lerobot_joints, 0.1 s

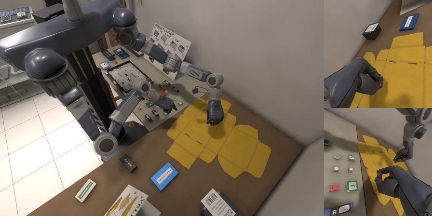R joints 10 44 -84 105 12 -83 53, 387 90 92, 6 -1 -100, 86 51 4, 0, tips 33 78 94, 28 106 124, 5 40 64, -10 37 59, -22 37 55. L joints 26 56 -50 56 65 -69 -44, 628 143 85, -1 0 -100, -57 82 0, 0, tips 14 -39 124, 21 -48 125, 4 -49 125, -12 -51 122, -28 -53 109. Torso joints 603. Base. Camera 648 -389 805, -32 53 -78, 87 50 -2
{"right_j1.pos": 10.0, "right_j2.pos": 43.7, "right_j3.pos": -84.1, "right_j4.pos": 105.1, "right_j5.pos": 12.1, "right_j6.pos": -82.9, "right_j7.pos": 52.6, "right_grip.pos": 0, "right_thumb_x.pos": 32.6, "right_thumb_y.pos": 78.1, "right_thumb_z.pos": 94.0, "right_index_x.pos": 28.3, "right_index_y.pos": 106.3, "right_index_z.pos": 124.0, "right_middle_x.pos": 5.3, "right_middle_y.pos": 40.4, "right_middle_z.pos": 64.1, "right_ring_x.pos": -10.1, "right_ring_y.pos": 37.1, "right_ring_z.pos": 59.0, "right_little_x.pos": -21.6, "right_little_y.pos": 37.4, "right_little_z.pos": 54.7, "left_j1.pos": 25.9, "left_j2.pos": 55.7, "left_j3.pos": -50.3, "left_j4.pos": 55.8, "left_j5.pos": 65.0, "left_j6.pos": -69.4, "left_j7.pos": -44.2, "left_grip.pos": 0, "left_thumb_x.pos": 13.9, "left_thumb_y.pos": -38.8, "left_thumb_z.pos": 123.7, "left_index_x.pos": 21.2, "left_index_y.pos": -48.2, "left_index_z.pos": 124.9, "left_middle_x.pos": 4.4, "left_middle_y.pos": -49.1, "left_middle_z.pos": 124.7, "left_ring_x.pos": -12.2, "left_ring_y.pos": -50.9, "left_ring_z.pos": 121.7, "left_little_x.pos": -27.8, "left_little_y.pos": -52.8, "left_little_z.pos": 108.7, "t1.pos": 602.7, "forward.pos": 0.0, "left.pos": 0.0, "turn_left.pos": 0.0}

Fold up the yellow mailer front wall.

{"right_j1.pos": 9.7, "right_j2.pos": 42.0, "right_j3.pos": -86.3, "right_j4.pos": 101.8, "right_j5.pos": 9.2, "right_j6.pos": -78.2, "right_j7.pos": 52.5, "right_grip.pos": 0, "right_thumb_x.pos": 32.9, "right_thumb_y.pos": 77.4, "right_thumb_z.pos": 94.0, "right_index_x.pos": 28.4, "right_index_y.pos": 110.2, "right_index_z.pos": 121.4, "right_middle_x.pos": 5.3, "right_middle_y.pos": 40.4, "right_middle_z.pos": 64.0, "right_ring_x.pos": -10.2, "right_ring_y.pos": 37.3, "right_ring_z.pos": 58.7, "right_little_x.pos": -21.3, "right_little_y.pos": 37.4, "right_little_z.pos": 54.7, "left_j1.pos": 22.4, "left_j2.pos": 55.0, "left_j3.pos": -49.6, "left_j4.pos": 49.1, "left_j5.pos": 65.5, "left_j6.pos": -64.7, "left_j7.pos": -48.2, "left_grip.pos": 0, "left_thumb_x.pos": 14.9, "left_thumb_y.pos": -41.9, "left_thumb_z.pos": 122.7, "left_index_x.pos": 22.0, "left_index_y.pos": -50.1, "left_index_z.pos": 124.8, "left_middle_x.pos": 4.4, "left_middle_y.pos": -48.9, "left_middle_z.pos": 124.6, "left_ring_x.pos": -12.2, "left_ring_y.pos": -51.4, "left_ring_z.pos": 121.7, "left_little_x.pos": -27.8, "left_little_y.pos": -52.8, "left_little_z.pos": 108.7, "t1.pos": 602.9, "forward.pos": -0.1, "left.pos": 0.0, "turn_left.pos": 0.0}
